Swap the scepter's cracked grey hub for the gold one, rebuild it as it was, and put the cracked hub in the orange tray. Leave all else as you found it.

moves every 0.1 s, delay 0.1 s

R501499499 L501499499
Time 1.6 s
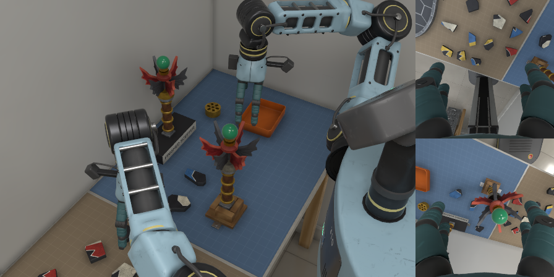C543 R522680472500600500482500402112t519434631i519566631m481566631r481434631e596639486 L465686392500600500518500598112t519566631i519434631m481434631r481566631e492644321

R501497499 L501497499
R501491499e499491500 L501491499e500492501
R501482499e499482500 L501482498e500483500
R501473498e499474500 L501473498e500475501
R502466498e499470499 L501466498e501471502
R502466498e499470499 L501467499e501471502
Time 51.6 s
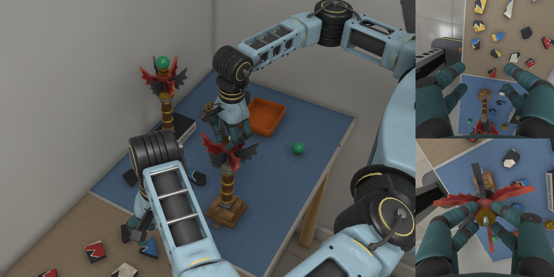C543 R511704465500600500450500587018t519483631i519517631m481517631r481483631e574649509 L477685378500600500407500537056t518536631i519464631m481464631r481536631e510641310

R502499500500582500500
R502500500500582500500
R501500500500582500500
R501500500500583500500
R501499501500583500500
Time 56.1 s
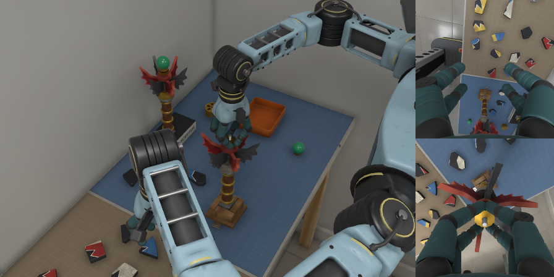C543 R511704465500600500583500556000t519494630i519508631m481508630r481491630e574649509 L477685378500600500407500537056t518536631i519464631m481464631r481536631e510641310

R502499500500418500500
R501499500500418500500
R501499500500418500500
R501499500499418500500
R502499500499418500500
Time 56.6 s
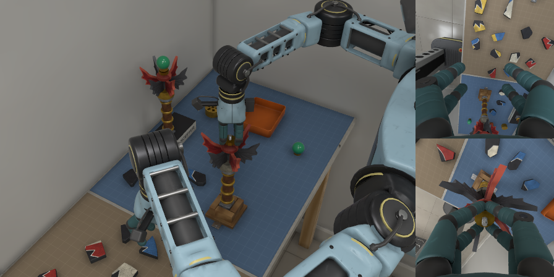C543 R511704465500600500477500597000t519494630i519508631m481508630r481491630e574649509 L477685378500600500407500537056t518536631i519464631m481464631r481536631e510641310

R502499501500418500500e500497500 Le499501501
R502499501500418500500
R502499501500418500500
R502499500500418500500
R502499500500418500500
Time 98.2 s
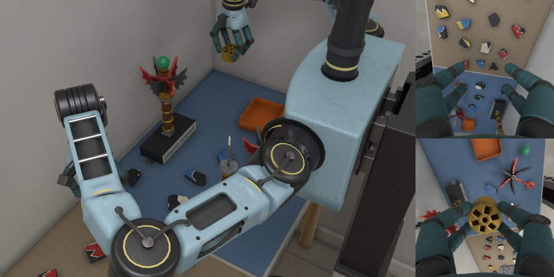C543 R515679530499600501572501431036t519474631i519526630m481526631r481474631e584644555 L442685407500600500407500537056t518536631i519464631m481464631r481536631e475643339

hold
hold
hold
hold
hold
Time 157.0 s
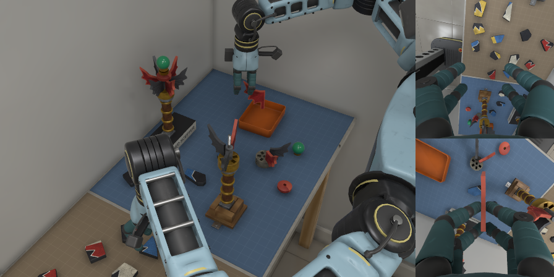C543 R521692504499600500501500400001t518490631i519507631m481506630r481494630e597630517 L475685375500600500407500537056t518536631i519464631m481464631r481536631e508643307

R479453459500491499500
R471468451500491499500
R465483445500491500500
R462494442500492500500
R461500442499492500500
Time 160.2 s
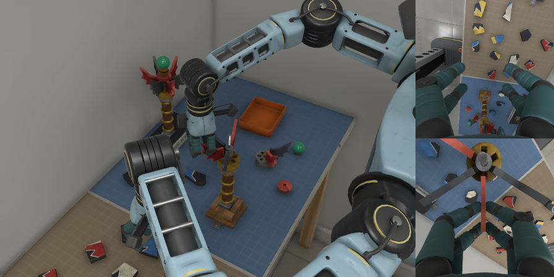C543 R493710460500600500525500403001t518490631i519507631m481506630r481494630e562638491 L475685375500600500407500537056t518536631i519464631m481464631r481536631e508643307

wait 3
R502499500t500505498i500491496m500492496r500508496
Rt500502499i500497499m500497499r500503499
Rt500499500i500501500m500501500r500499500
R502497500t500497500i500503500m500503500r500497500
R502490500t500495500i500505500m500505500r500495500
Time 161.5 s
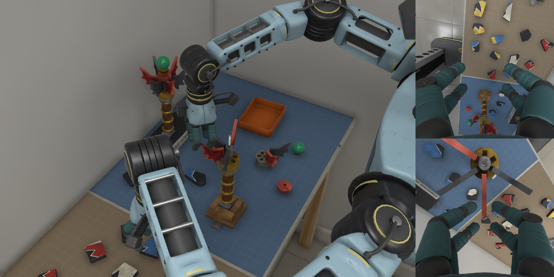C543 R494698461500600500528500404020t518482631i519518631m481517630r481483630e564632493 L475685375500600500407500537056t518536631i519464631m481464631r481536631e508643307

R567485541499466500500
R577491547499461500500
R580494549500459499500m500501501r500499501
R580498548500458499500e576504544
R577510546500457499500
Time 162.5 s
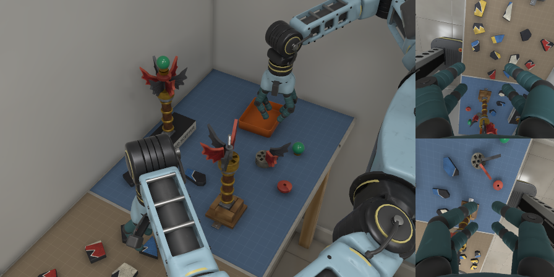C543 R543708493500600500597500475020t518482631i519518631m481519631r481481631e611637522 L476685375500600500407500537056t518536631i519464631m481464631r481536631e508643307

R520585514500458500500e501526502
R513584508500460500500e489524501
R508573503501466501500e482521499
R505557500501474501500e482517498
R503536500501484501500e489511499
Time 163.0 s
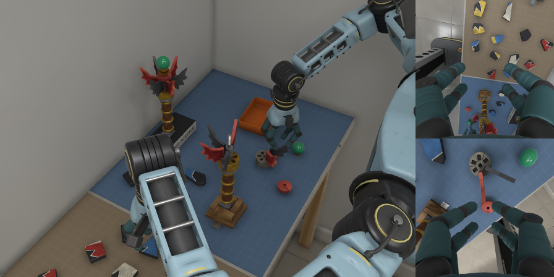C543 R549739498501600499596499527020t518482631i519518631m481519631r481481631e613648523 L475685375500600500407500537056t518536631i519464631m481464631r481536631e508643307

hold
hold
hold
hold
hold
R499514499
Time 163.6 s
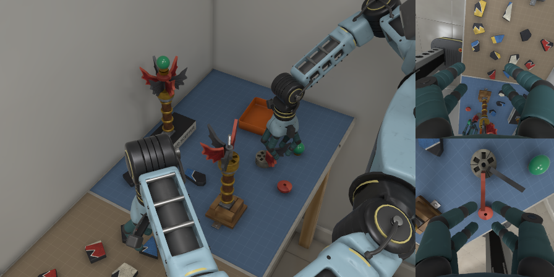C543 R550746498500600500593500537020t518482631i519518631m481519631r481481631e610651523 L475685375500600500407500537056t518536631i519464631m481464631r481536631e508643307

R498527499500501500500e492518498
R499536499
R500535500
R501525500
hold
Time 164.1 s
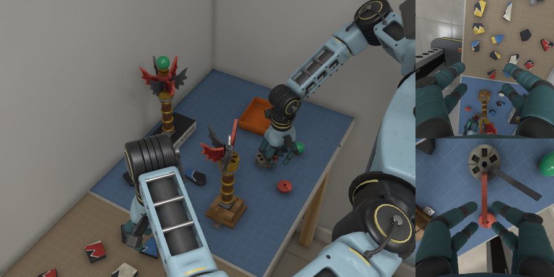C543 R549756498501600500593499536020t518482631i519518631m481519631r481481631e607656522 L475685375500600500407500537056t518536631i519464631m481464631r481536631e508643307

hold
hold
hold
Rt500504500i500495500m500494500r500506500
hold
Rt500504501i500495500m500494500r500506500
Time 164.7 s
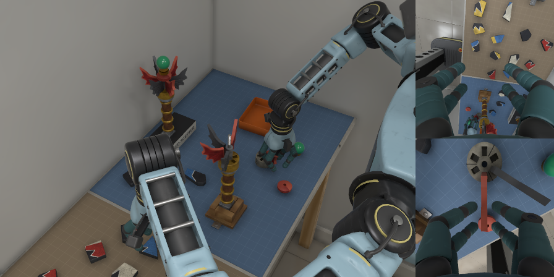C543 R549759497500600500593500536018t518483631i519517631m481518631r481482631e606658522 L475685375500600500407500537056t518536631i519464631m481464631r481536631e508643307

Rt500504501i500495500m500494500r500506500
Rt500505500i500495500m500494500r500506500
Rt500506500i500495500m500494500r500506500
Ri500497500m500494500r500506500
Rt500503498i500496498m500496498r500504498
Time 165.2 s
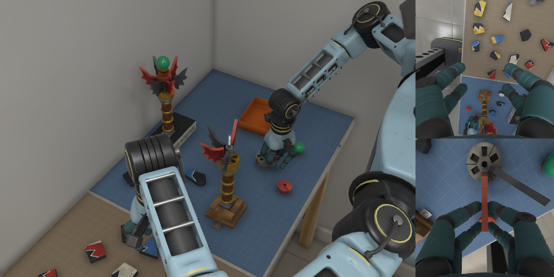C543 R549759497500600500593500536005t518489632i519511631m481508632r481492631e606658522 L475685375500600500407500537056t518536631i519464631m481464631r481536631e508643307

Rt500505497i500490496m500493496r500507496
Rt500508496i500485493m500488493r500512493
R501498499i500487494r500511494
R501488499t500509496i500487494r500511494
R501475500
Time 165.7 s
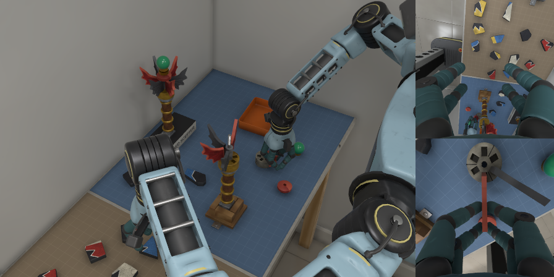C543 R549758497500600500593500536002t518491631i519509631m481506630r481494630e606658522 L475685375500600500407500537056t518536631i519464631m481464631r481536631e508643307

R501460500
R501448500
R501437499
R500430499
R497428496500498499500
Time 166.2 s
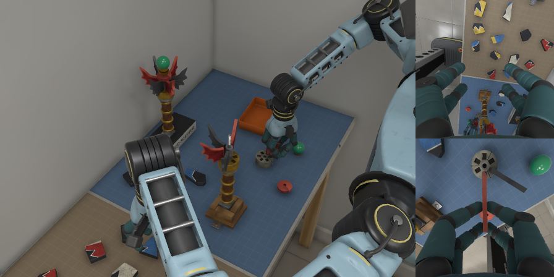C543 R549743498500600500593500536001t518492630i519509631m481506630r481494630e612652523 L475685375500600500407500537056t518536631i519464631m481464631r481536631e508643307

R493428492500495499500e506475500
R490429489500492499500e499475499
R488430488499491499500e492474497
R487430487499491499500
R487430487500491499500
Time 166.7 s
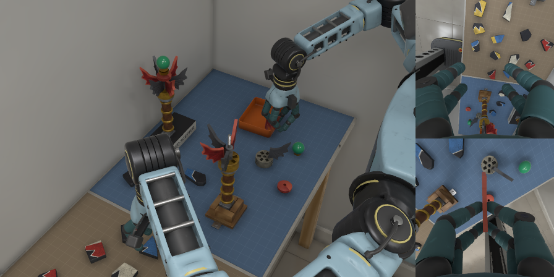C543 R546716495500600500591500542001t518492630i519509631m481506630r481494630e615643523 L475685375500600500407500537056t518536631i519464631m481464631r481536631e508643307

R487430486500490500500
R487432484500490500500
R485438474500490500500
R482447464500489499500e467473487
R479463450499489499500e459476484
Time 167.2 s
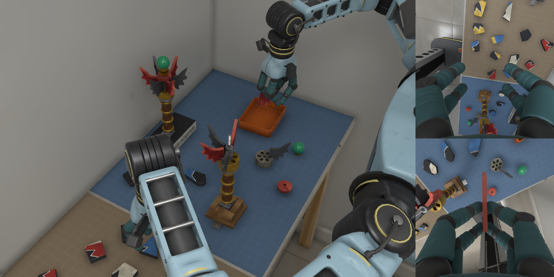C543 R540689489500600500585500553001t518492630i519509631m481506630r481494630e610634521 L475685375500600500407500537056t518536631i519464631m481464631r481536631e508643307

R478479441499489500500e454478480
R479492435499490500500
R479499432500491500500
R480503431500491500500
R481507434499491501500
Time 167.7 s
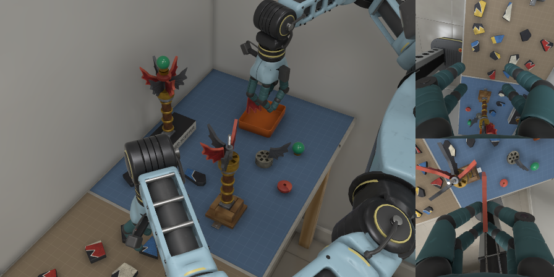C543 R531680468501600501577499564001t518492630i519509631m481506630r481494630e592625513 L475685375500600500407500537056t518536631i519464631m481464631r481536631e508643307

R487523451
R493539472
R498547490
R499546500t500507498i500487494r500511495e492518501
R499539504e494514500
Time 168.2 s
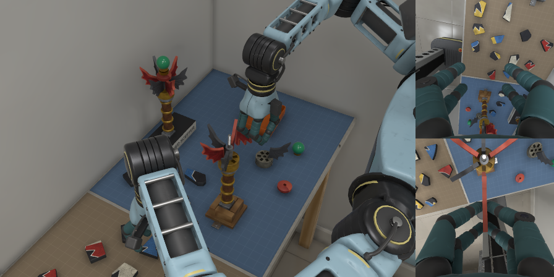C543 R525691450500600500571500570001t518492630i519509631m481506630r481494630e578629506 L475685375500600500407500537056t518536631i519464631m481464631r481536631e508643307

R498532504
R498521502
R500511501
R501504501
R502501501500500500500
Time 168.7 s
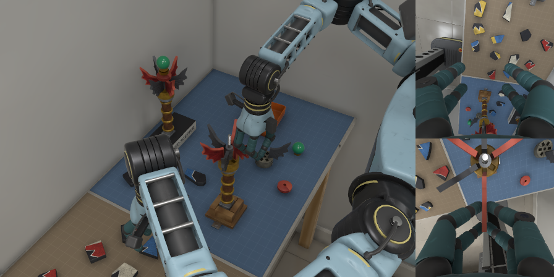C543 R524701451500600500571500570001t518491631i519508631m481506630r481494630e576632506 L475685375500600500407500537056t518536631i519464631m481464631r481536631e508643307

hold
hold
R500503501
R499507502
R499513503
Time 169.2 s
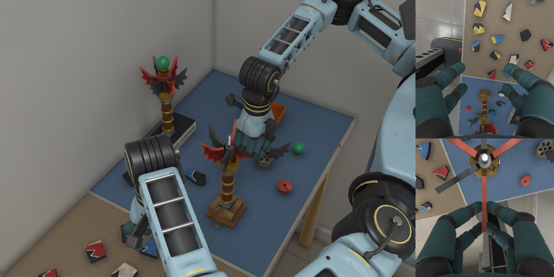C543 R524702451500600500571500570001t518491631i519508631m481506630r481494630e576632506 L475685375500600500407500537056t518536631i519464631m481464631r481536631e508643307

R500516502
R501518501
R501518500
R502513500
R502508501
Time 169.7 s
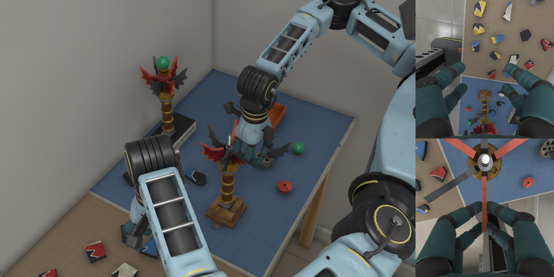C543 R524709452500600500571500570001t518491631i519508631m481506630r481494630e575635506 L475685375500600500407500537056t518536631i519464631m481464631r481536631e508643307

hold
hold
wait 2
R501499500t500504498i500494497m500494497r500506497
Rt501500500i500501500m500501500r500501500
Rt500498500i500502500m500502500r500498500
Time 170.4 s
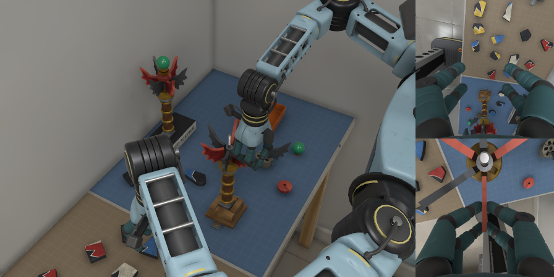C543 R524710452500600500571500570001t518491631i519509631m481506630r481494630e575636506 L475685375500600500407500537056t518536631i519464631m481464631r481536631e508643307

R501497500t500496500i500504500m500504500r500496500
R501489500t500491500i500508500m500509500r500490500
R501479500t500492500i500509500
R502465501t500495500i500505500m500507501r500492501
R503456504
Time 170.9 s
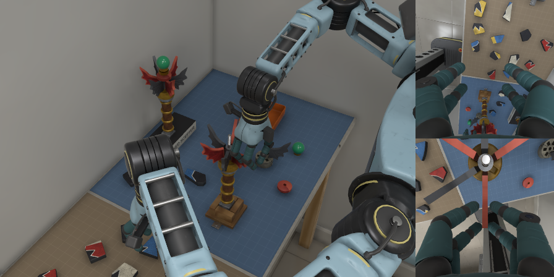C543 R524707452500600500571500570017t519483631i519516631m481514631r481486631e575635506 L475685375500600500407500537056t518536631i519464631m481464631r481536631e508643307

R509461522500496500500m500502500
R516474543500492500500r500499500
R521485560500489500500m500501500e547499530
R524492569500488500500
R526497571500487500500
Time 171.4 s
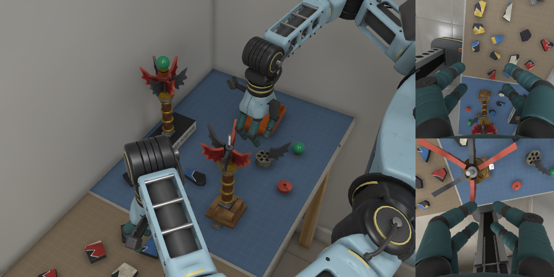C543 R527695462500600500567500575021t519482631i519518631m481517631r481482631e585631512 L475685375500600500407500537056t518536631i519464631m481464631r481536631e508643307

R527503569501486499500
R528517563501485499500
R529532555501485499500
R529547544501485500500
R529557535501486500500
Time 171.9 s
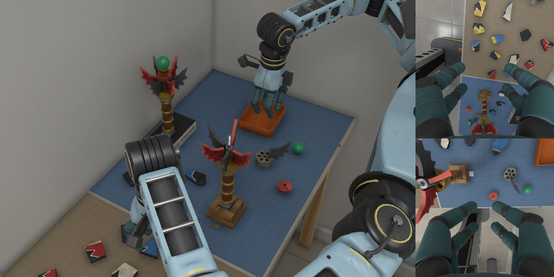C543 R537698487500600499552501586021t519482631i519518631m481518631r481482631e606636521 L475685375500600500407500537056t518536631i519464631m481464631r481536631e508643307

R529562529501486500500e529524506
R530563527501487500500e528521504
R532561528501487500500e527519502
R534559530500487500500e528518501
R536557532500487500500
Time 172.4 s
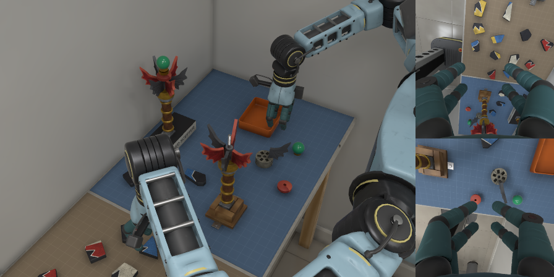C543 R549723501500600500533500594021t519482631i519518631m481518631r481482631e621647523 L475685375500600500407500537056t518536631i519464631m481464631r481536631e508643307

R536555532500487500500
R529550525501488500500
R519542516501491500500
R510528508501494500500
hold
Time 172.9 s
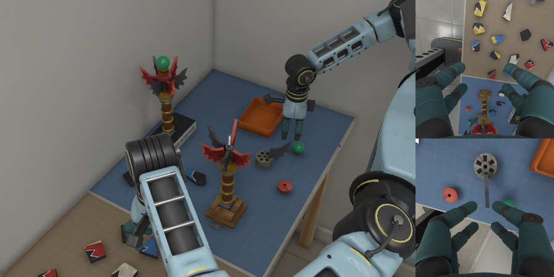C543 R560744511501600500518500598021t519482631i519518631m481518631r481482631e626652523 L476684375500600500407500537056t518536631i519464631m481464631r481536631e508643307

hold
hold
hold
R501514499
R500527499500499501500
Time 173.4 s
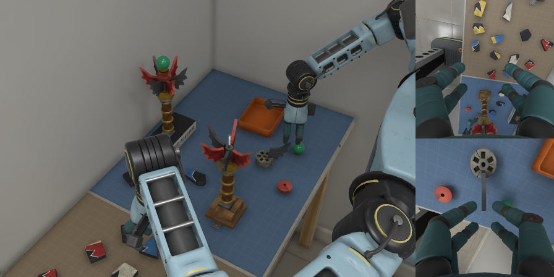C543 R561746512500600500516500599021t519482631i519518631m481518631r481482631e626653523 L475685375500600500407500537056t518536631i519464631m481464631r481536631e508643307

R500536499
R500534499
R501524499
hold
hold
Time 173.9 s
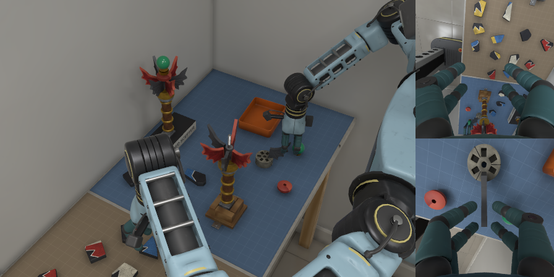C543 R561758512500600500515500599021t519482631i519518631m481518631r481482631e621657523 L475685375500600500407500537056t518536631i519464631m481464631r481536631e508643307

hold
hold
hold
Rt500506500i500495500m500495500r500505500
hold
Rt500506500i500495500m500495500r500505500
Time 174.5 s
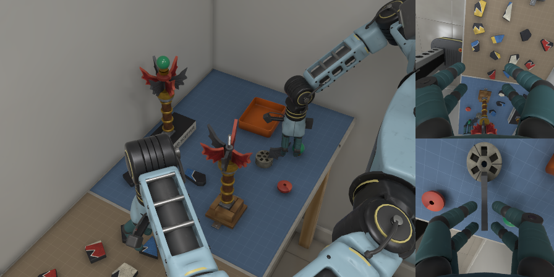C543 R561758512500600500515500599016t519484631i519516631m481516631r481484631e621657523 L475685375500600500407500537056t518536631i519464631m481464631r481536631e508643307

Rt500506500i500495500m500495500r500505500
Rt500506500i500495500m500495500r500505500
Rt500506500i500495500m500495500r500505500
Rt500500499i500500499m500495500r500505500
Ri500500499m500495500r500505500
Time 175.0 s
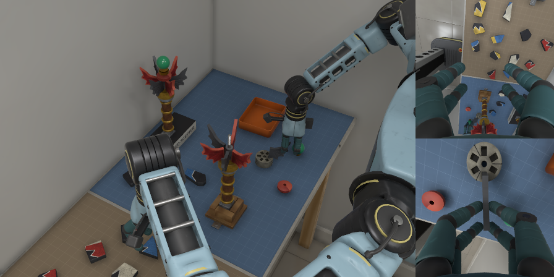C543 R561758512500600500515500599005t519491632i519512632m481509631r481491631e621657523 L475685375500600500407500537056t518536631i519464631m481464631r481536631e508643307

Rt500505498i500494498m500497498r500503498
Rt500509497i500489496m500493496r500507496
Rt500511496i500485494m500488493r500512493
Ri500485494
R501493500r500510495
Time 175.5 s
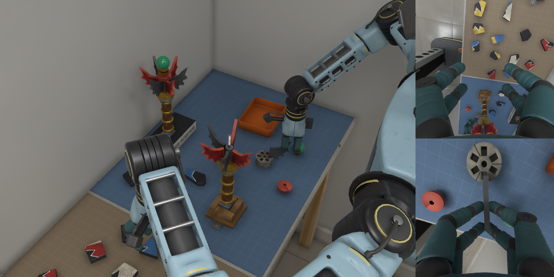C543 R561758512500600500515500599002t519493631i519511631m481506630r481494630e621657523 L475685375500600500407500537056t518536631i519464631m481464631r481536631e508643307

R501482500
R501468500
R500454499
R500443499
R501433499
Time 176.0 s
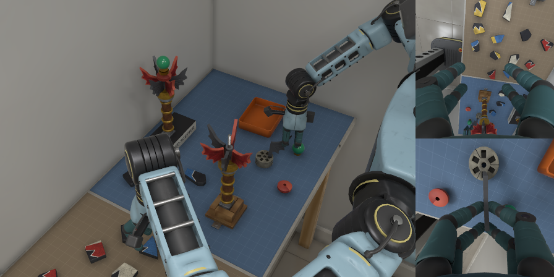C543 R561750512499600500515500599001t519493631i519510631m481506630r481494630e625654523 L475685375500600500407500537056t518536631i519464631m481464631r481536631e508643307

R497429495500498499500
R489431488500495499500
R481434481500492499500
R476437476500491499500e478481502
R473437473499490499500e472478502
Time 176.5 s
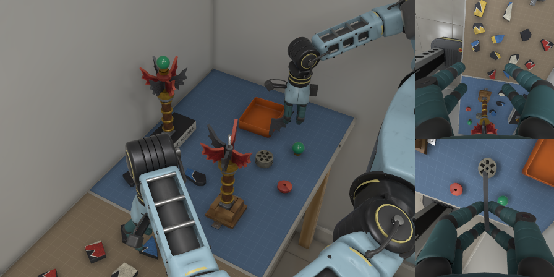C543 R557722508499600500510500599001t519493631i519510631m481506630r481494630e629648523 L476685375500600500407500537056t518536631i519464631m481464631r481536631e508643307

R473437473499490499500e469475501
R474437473500490500500
R474438473500490500500
R474439472500489500500
R473440471499489500500
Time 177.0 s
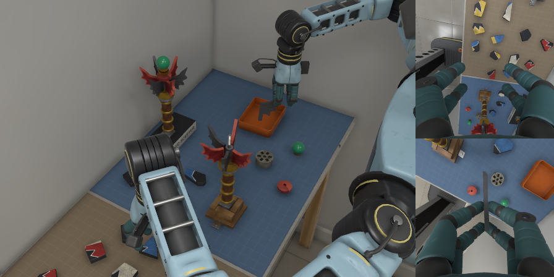C543 R547700499500600501498499600001t519493631i519510631m481506630r481494630e620640523 L475685375500600500407500537056t518536631i519464631m481464631r481536631e508643307

R473447464499489500500
R474458454499489500500
R475474444500489500500e453478484
R477489437500489500500e451481481
R483509445500491500500
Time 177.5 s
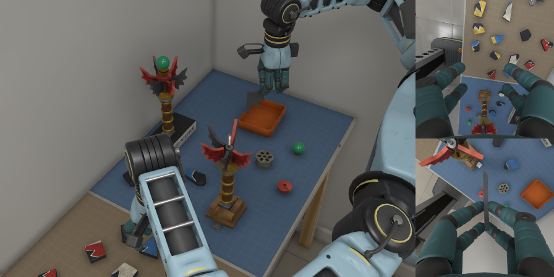C543 R536681485500600500483500599001t519493631i519510631m481506630r481494630e604631519 L475685375500600500407500537056t518536631i519464631m481464631r481536631e508643307

R490531463
R496545482
R498548494
R498543498
R497536499
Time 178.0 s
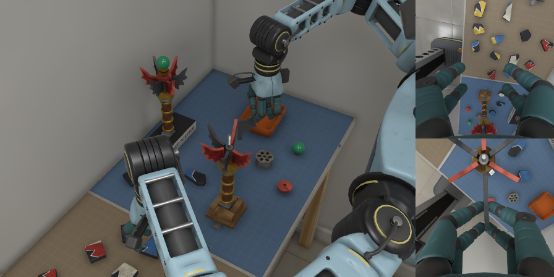C543 R531691470501600501476500597001t519493631i519510631m481506630r481494630e592632516 L475685375500600500407500537056t518536631i519464631m481464631r481536631e508643307

R497526498
R499515499
hold
R501502500
hold
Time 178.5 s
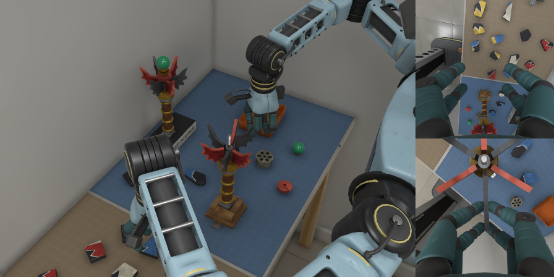C543 R529701470500600500476500597001t519493631i519510631m481506630r481494630e590636516 L475685375500600500407500537056t518536631i519464631m481464631r481536631e508643307

hold
hold
R500503500
R499508499
R499513499
R500517499e496504499
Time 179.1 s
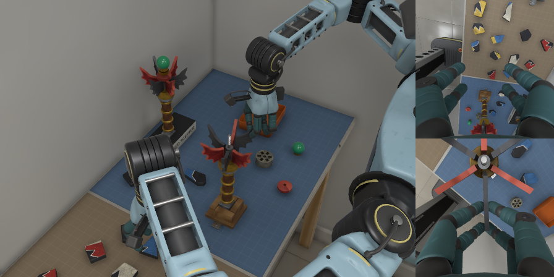C543 R529702470500600500476500597001t519493631i519510631m481506630r481494630e590636516 L475685375500600500407500537056t518536631i519464631m481464631r481536631e508643307

R501519500
R501518500
R501513500
hold
hold
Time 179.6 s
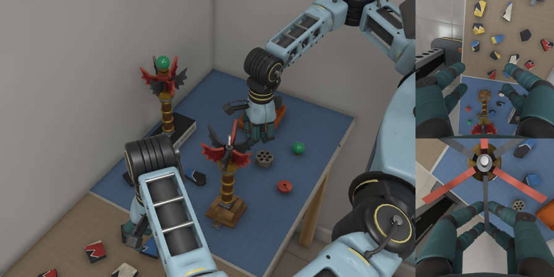C543 R529709470500600500476500597001t519493631i519510631m481506630r481494630e588638515 L475685375500600500407500537056t518536631i519464631m481464631r481536631e508643307

hold
hold
Rt500506497i500489495m500492496r500508496
R502499500500499500500t500502499i500496499m500497499r500503499
Rt500499500i500501500m500501500r500499500
R501497500t500497500i500503500m500503500r500497500
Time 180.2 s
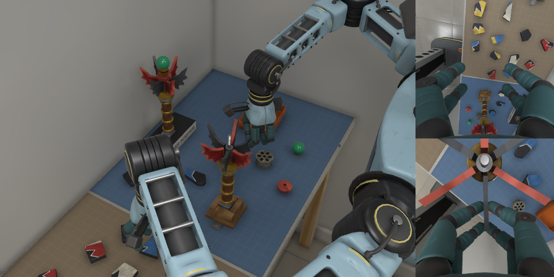C543 R529710470500600500475500597002t519492631i519511631m481506630r481494630e588639515 L475685375500600500407500537056t518536631i519464631m481464631r481536631e508643307

R501490501t500495500i500505500m500505500r500495500
R501480501t500482499i500517499m500516500r500484500
R501466500t500481500i500518500m500519501r500481501
R504456502500501501500t500486500i500512500
R519460513500503500500m500509500r500491500
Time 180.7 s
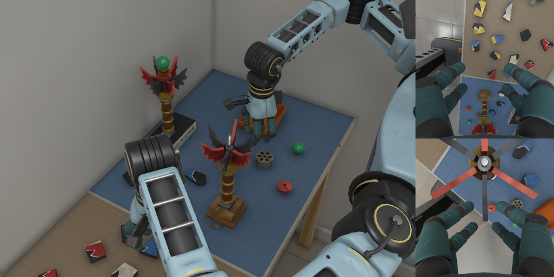C543 R529703470500600500475500597036t519474631i519526631m481522631r481478631e589637515 L475685375500600500407500537056t518536631i519464631m481464631r481536631e508643307

R535472525500506500500
R547495533500508500500m500502500r500498500e555503519
R550515534500509500500e558510518
R546536528500509499500m500501500
R538550521500509499500
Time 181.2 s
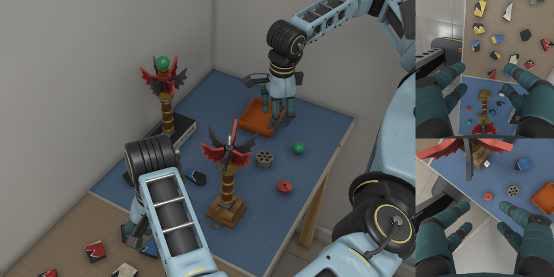C543 R542697479499600500483500599041t519472631i519529631m481528631r481472631e604635520 L476685375500600500407500537056t518536631i519464631m481464631r481536631e508643307

R531560515500509499500
R526564511500509500500
R522567508500508500500
R517568506500508500500
R511570504500508500500e492522500
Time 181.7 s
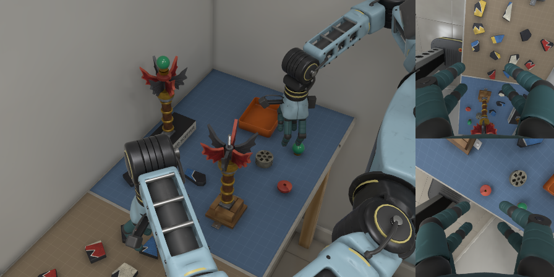C543 R553721485500600500495500600041t519472631i519529631m481528631r481472631e616645523 L475685375500600500407500537056t518536631i519464631m481464631r481536631e508643307

R506570502500508500500e484521499
R503570500500508501500
R502568499500508501500
R502560499500507501500
R502547499500506501500
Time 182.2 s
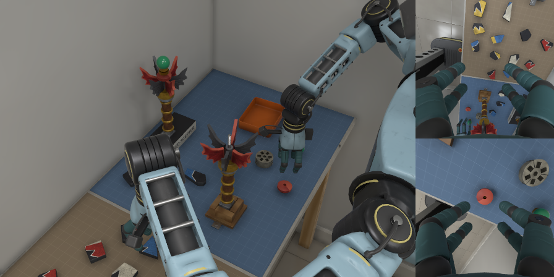C543 R555751486500600500507500600041t519472631i519529631m481528631r481472631e609656522 L475685375500600500407500537056t518536631i519464631m481464631r481536631e508643307

R502530499
hold
R500506500
hold
hold
